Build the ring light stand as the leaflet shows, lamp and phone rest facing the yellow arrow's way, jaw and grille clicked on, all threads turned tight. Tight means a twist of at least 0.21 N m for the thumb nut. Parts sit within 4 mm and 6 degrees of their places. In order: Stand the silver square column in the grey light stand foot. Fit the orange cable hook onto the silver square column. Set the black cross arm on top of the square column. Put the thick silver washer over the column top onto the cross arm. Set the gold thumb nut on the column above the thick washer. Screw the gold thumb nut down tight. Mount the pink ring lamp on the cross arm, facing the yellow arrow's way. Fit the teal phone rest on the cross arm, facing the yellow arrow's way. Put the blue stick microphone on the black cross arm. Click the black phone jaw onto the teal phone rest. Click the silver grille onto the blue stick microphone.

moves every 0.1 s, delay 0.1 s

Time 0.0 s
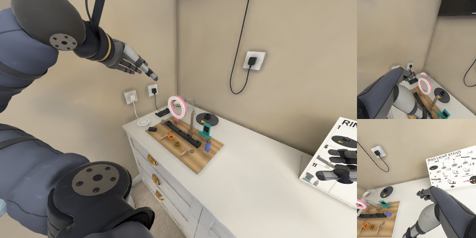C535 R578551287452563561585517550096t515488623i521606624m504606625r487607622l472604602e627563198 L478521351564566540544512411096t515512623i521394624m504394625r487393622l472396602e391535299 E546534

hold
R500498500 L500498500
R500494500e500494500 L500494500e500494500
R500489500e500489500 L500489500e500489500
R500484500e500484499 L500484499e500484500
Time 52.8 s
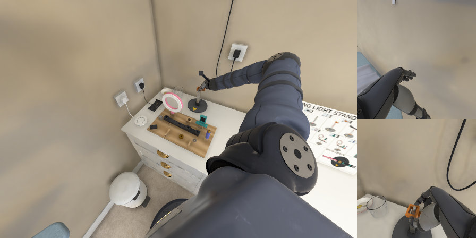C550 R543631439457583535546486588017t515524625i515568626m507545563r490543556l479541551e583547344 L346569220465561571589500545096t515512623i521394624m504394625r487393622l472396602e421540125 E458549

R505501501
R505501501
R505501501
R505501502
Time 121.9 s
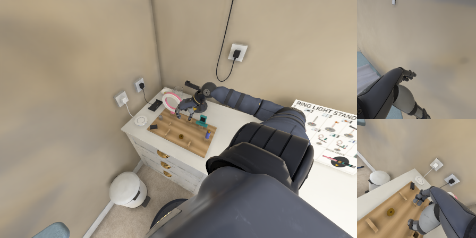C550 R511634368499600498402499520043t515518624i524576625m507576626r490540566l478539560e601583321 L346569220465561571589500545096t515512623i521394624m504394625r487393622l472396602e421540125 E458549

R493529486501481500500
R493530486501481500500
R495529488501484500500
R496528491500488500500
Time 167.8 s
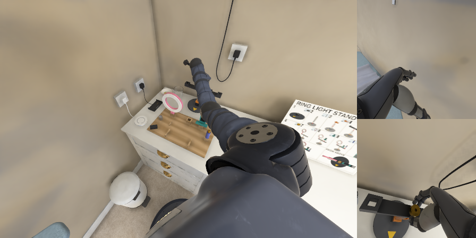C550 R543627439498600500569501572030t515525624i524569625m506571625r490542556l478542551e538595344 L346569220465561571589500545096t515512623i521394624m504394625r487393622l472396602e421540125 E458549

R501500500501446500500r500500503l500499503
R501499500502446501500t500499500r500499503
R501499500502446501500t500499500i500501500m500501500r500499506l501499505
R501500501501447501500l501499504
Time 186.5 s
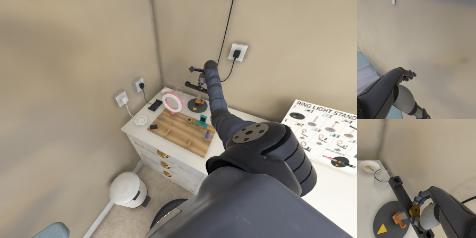C550 R543627439498600501509500600022t511528624i524565625m506566625r490540560l479540554e550602339 L346569220465561571589500545096t515512623i521394624m504394625r487393622l472396602e421540125 E458549

R501499500499517500500t512535485i497482494m500481492r500501498l500501498
R501499499499517500500r500501498
R501499499500517499500t515534485l500501499
R501499499500516499500
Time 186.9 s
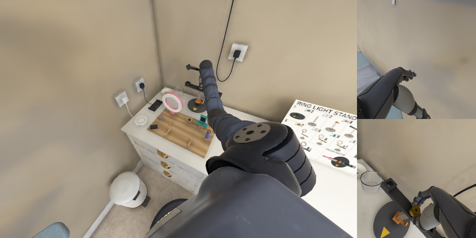C550 R543627439498600500533500594021t507529624i525563625m508567625r490541557l479541552e546602339 L346569220465561571589500545096t515512623i521394624m504394625r487393622l472396602e422540125 E458549

R501499499499515500500t517533486i496486495r499501499l500501499
R502500499499514500500t511531487i497488495m497480491
hold
R503499499500503500500t511530488i497489496r500502499
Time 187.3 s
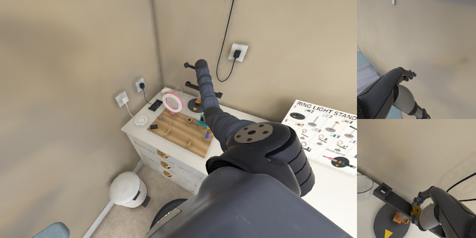C550 R543627439499600501553500585020t513530624i524561625m508568626r490541556l478542551e542600341 L346569220465561571589500545096t515512623i521394624m504394625r487393622l472396602e422540125 E458549

hold
Rt512531487i497489496m498478490
R501499499500500500500
hold
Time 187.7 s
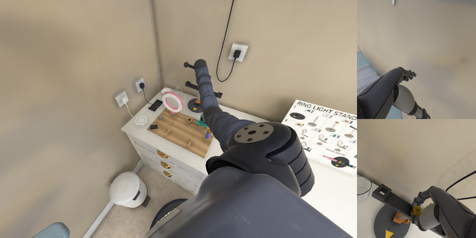C550 R543627439498600501554500584020t512530624i524561625m507569626r490543555l478542550e542600341 L346569220465561571589500545096t515512623i521394624m504394625r487393622l472396602e422540125 E458549

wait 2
Rt511527489i498490496m498481492
Rt505512497i499496499m499492497
Rt500499500i500501500m501500500
Rt500498500i500502500m501502500
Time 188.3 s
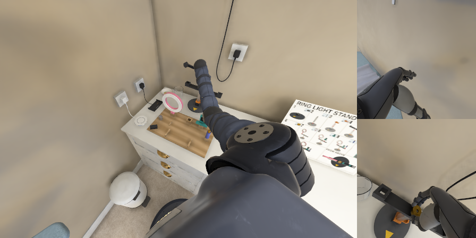C550 R543627439498600501554500584021t512529624i524561625m506569626r490543555l478542550e541600341 L346569220465561571589500545096t515512623i521394624m504394625r487393622l472396602e422540125 E458549

R502500499t501498500i500503500m500503500
Rt501497500i500503500m500504500
R500500500t501491500i500510500m499507500r500498504l501498502 L500500499
Rt502492500i499511500m499503499l500498505
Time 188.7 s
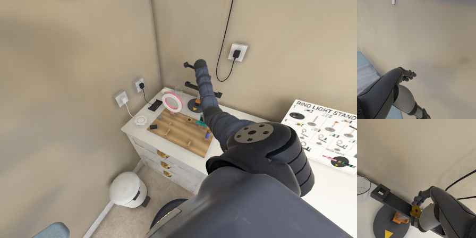C550 R543627439498600501555500584030t513525624i524566625m507573626r490543556l478542550e541600341 L346569220465561571589500545096t515512623i521394624m504394625r487393622l472396602e421540125 E458549

Rt502495500i499508500r500498507l500499504
R499500500t501499500i500502500m500498499l500499506
Rm500499500r500500504
Rr500500502l501499504
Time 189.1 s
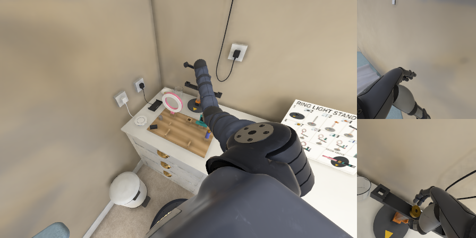C550 R543627440498600501555500584042t515518624i524575625m506575625r490541562l478540556e541600341 L346569219465561571589500545096t515512623i521394624m504394625r487393622l472396602e422540125 E458549

Rr500500502
hold
Rr500500501
R501500499
L500500501
R501499500
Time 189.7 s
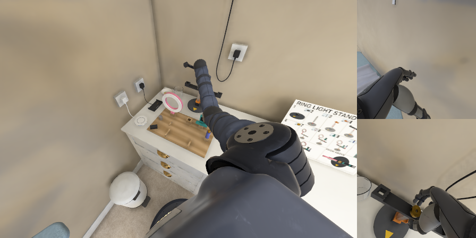C550 R543627439498600501555500584041t515519624i524575625m506575625r490541565l479539560e541600341 L346569219465561571589500545096t515512623i521394624m504394625r487393622l472396602e422540125 E458549

R501495500
R502489499499501500500t500502500i500498500m500498500
R497480495500501501500t501505499
R489473490502500503500t500501500i500499500m500499500
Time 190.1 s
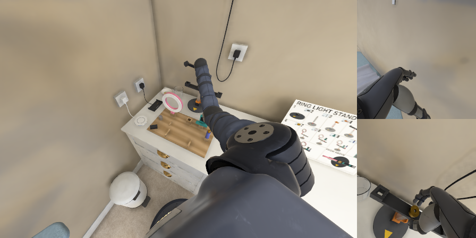C550 R543625439498600501555500584041t515519624i524575625m506574625r490541565l479539560e541599341 L346569220465561571589500545096t515512623i521394624m504394625r487393622l472396602e421540125 E458549

R479477480504499506500t501505499i499498500m500497499 L500500499
R470484472506498509500t500499500i500500501m500501500
R465489468506498511500m500501500
R464490468506498511500t500498501i500501500
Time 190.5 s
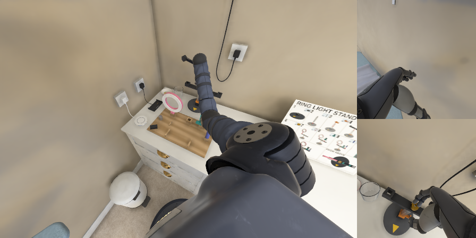C550 R534615431490599507554500584034t515523624i524572625m506572625r490541565l479539560e538605337 L346569220465561571589500545096t515512623i521394624m504394625r487393622l472396602e421540125 E458549

R464490468506498511500
R464490468506498512500
R464490468506498512500
R464491468506498511500
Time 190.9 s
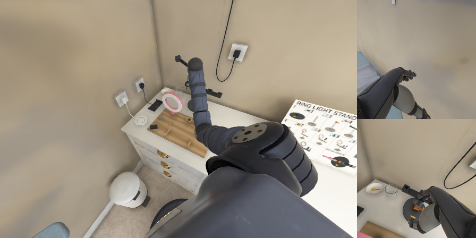C550 R518610417472595516552500586037t515521624i524573625m506573625r490541565l479539560e531615327 L346569220465561571589500545096t515512623i521394624m504394625r487393622l472396602e421540125 E458549

R466496473505498510500e495513480
R470502480503498508500e505511484
R479508491502498505500e505508490
R489511499e505505495
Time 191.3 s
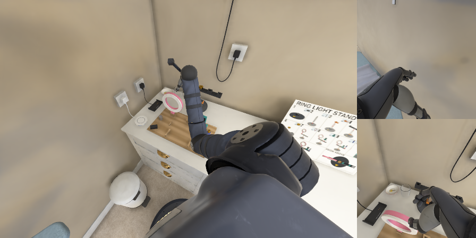C550 R502607406459588523549500587037t515521624i524573625m506573625r490541565l479539560e528621318 L346569220465561571589500545096t515512623i521394624m504394625r487393622l472396602e422540125 E458549

R496509502e505502498
Re502500500
R500500500
hold
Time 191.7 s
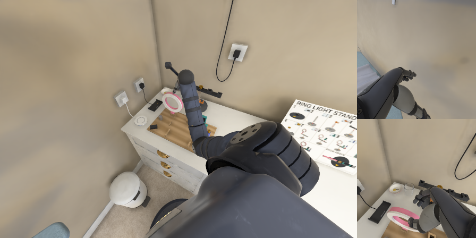C550 R499611406457587523548501588037t515521624i524573625m506573625r490541565l479539560e529622316 L346569220465561571589500545096t515512623i521394624m504394625r487393622l472396602e421540125 E458549

hold
hold
R497505502t500501500
R494510503t500507499i500497500m500498500l500501499
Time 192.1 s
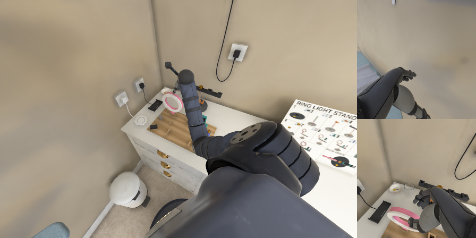C550 R499611406457587523548501588037t515521624i524573625m506573625r490541565l479539560e529622316 L346569220465561571589500545096t515512623i521394624m504394625r487393622l472396602e421540125 E458549

R491515505t500503500m500497500l500501500
R489518506501500501500t500505499e506502497
R490517505t501512498i499494499m500494499r500500498l500500498e513502500
R493514504t500498500i500499500m500499500r500500501l500499500e509501501
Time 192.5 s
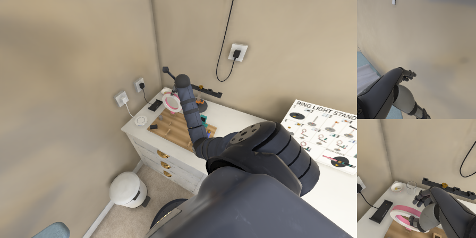C550 R495618408456587524548501588029t515526624i524570625m506570625r490541565l479540559e530623315 L346569220465561571589500545096t515512623i521394624m504394625r487393622l472396602e422540125 E458549

R495511504500500500500
R496509503
R497505501 L500500500
Ri500501500
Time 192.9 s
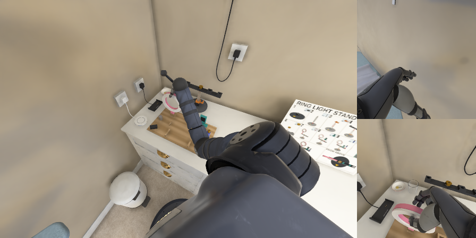C550 R492622409456587524548501588030t515524624i523569625m506569625r490541566l478538559e532623314 L346569220465561571589500545096t515512623i521394624m504394625r487393622l472396602e421540125 E458549

hold
R500500500t500503500i500496500m500497500
Rt500504500m500496500
Rt500504500i500495500m500496500
Rt500503500i500495500m500496500
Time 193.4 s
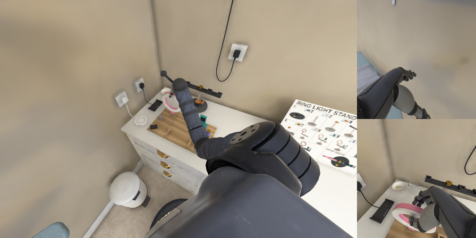C550 R492622410456587524548500588026t515526624i524567625m506567625r490541566l478538559e532624314 L346569220465561571589500545096t515512623i521394624m504394625r487393622l472396602e421540125 E458549

Rt500503500i500495500m500496500
Rt500503500i500495500m500496500
Rt500499500i500499500m500496500
Ri500501500m500498500
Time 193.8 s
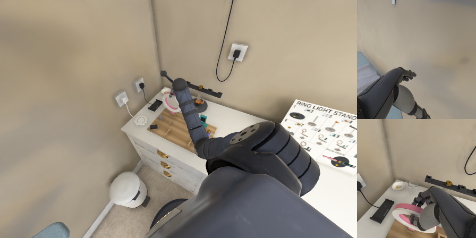C550 R492622410456587524548500588019t515528624i524562626m506562625r490541566l478538559e532624314 L346569220465561571589500545096t515512623i521394624m504394625r487393622l472396602e421540125 E458549

Rt500508498i499496499m500498499r500500499
Rt501517496i499492498m500495498r500500497l501501498
Rt502521493i499489496m500492496
R501496500t502519494r500500497l501501497
R501491500t502519494i498489496m499490496r500500497
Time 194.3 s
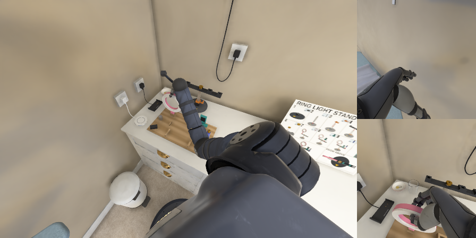C550 R492622410456587524548500588016t515530624i524561626m507562625r490541564l479539558e532624314 L346569220465561571589500545096t515512623i521394624m504394625r487393622l472396602e421540125 E458549

R500484500r500500497l500500498
R500480500r500500497l500500498
R500482500
R500488499t502520494r500501497l500501498
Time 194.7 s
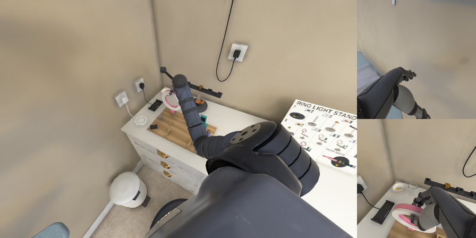C550 R492616410456587524548500588016t515530624i524560625m506561625r490541561l479540555e530622317 L346569220465561571589500545096t515512623i521394624m504394625r487393622l472396602e421540125 E458549

R500494500
Rr500501497l500501498
hold
hold
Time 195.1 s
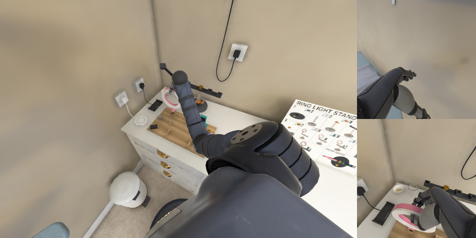C550 R492613410456587524548500588016t515530624i524561625m506561625r490541558l479541553e530621318 L346569220465561571589500545096t515512623i521394624m504394625r487393622l472396602e421540125 E458549

R501493501t503520494r499501499l500501499
R502484503
R506470507
R509459511
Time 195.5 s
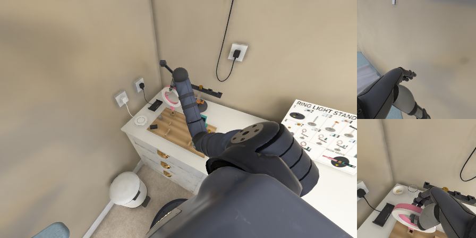C550 R493610410456587524548500588016t515530624i524561625m506561625r490542556l478542551e529619320 L346569220465561571589500545096t515512623i521394624m504394625r487393622l472396602e421540125 E458549

R510452514500501500500
R510450515499501501500
R512449517500501501500
R514450519e500463530
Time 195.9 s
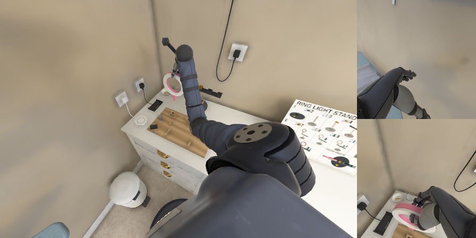C550 R497587417456586524549501587016t515530624i524561625m506561625r490542556l478542551e526608333 L346569220465561571589500545096t515512623i521394624m504394625r487393622l472396602e421540125 E458549

R517455524500501500500e504462528
R521462529500501501500
R526477536
R529491542
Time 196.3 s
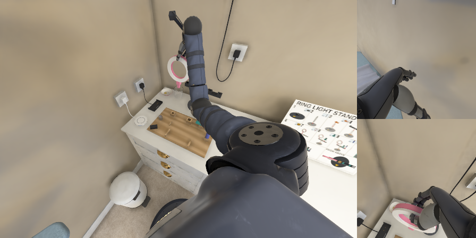C550 R506569429455586524550502586016t515530624i524561625m506561625r490542556l478542551e527592345 L346569220465561571589500545096t515512623i521394624m504394625r487393622l472396602e421540125 E458549

R531499545500501501500
R530501544
R524505535501501500500
R517510524
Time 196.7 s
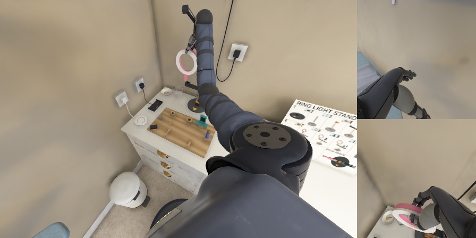C550 R519569448455586523551503586016t515530624i524561625m506561625r490542556l478542551e533578351 L346569220465561571589500545096t515512623i521394624m504394625r487393622l472396602e421540125 E458549

R508513512
R502514503501501500500
R500509500
R500503499
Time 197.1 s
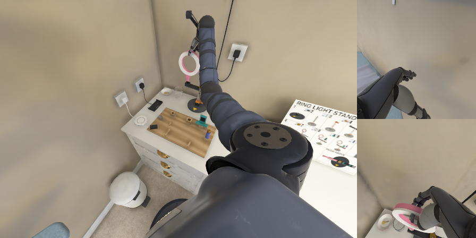C550 R522575453455586524551503586016t515530624i524561625m506561625r490542556l478542551e535577352 L346569220465561571589500545096t515512623i521394624m504394625r487393622l472396602e421540125 E458549

R500500499
hold
hold
hold
hold
